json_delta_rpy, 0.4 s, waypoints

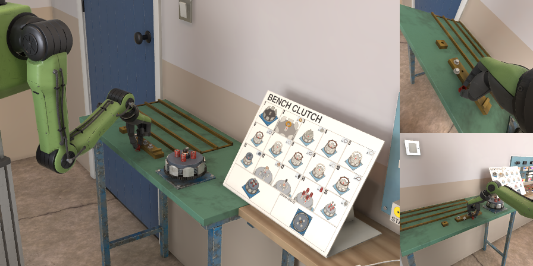R 465 -124 29, 1 0 -100, 99 10 1, 4, tips 15 32 124, 16 59 126, 7 44 68, -10 41 60. Base. Camera -916 -1302 844, 76 51 -40, 56 -83 1

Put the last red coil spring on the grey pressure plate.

{"arm": {"position": {"x": -7.9, "y": 4.3, "z": -1.0}, "rotation": {"roll": 0.0, "pitch": 0.0, "yaw": 0.5}, "grip": 0.00, "thumb": {"thumb_x": 0.8, "thumb_y": 6.7, "thumb_z": -2.2}, "index": {"index_x": 0.9, "index_y": -6.2, "index_z": -1.7}, "middle": {"middle_x": 0.0, "middle_y": 0.0, "middle_z": -1.8}, "ring": {"ring_x": 0.0, "ring_y": 0.9, "ring_z": -1.9}}}
